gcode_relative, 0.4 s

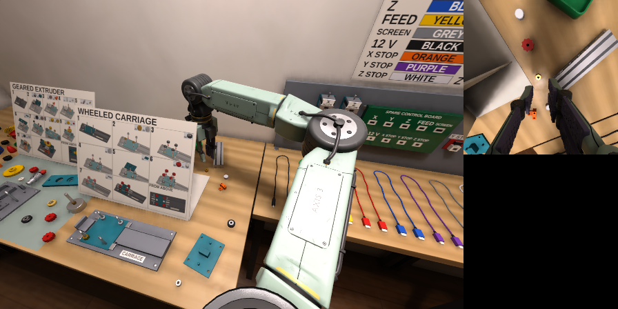R 702 232 85, 0 -1 -100, 87 -50 0, 25. Base. Camera 238 21 522, 73 18 -65, 24 -97 0

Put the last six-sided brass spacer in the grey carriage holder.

G91 G1 X0.2 Y6.0 Z-29.1
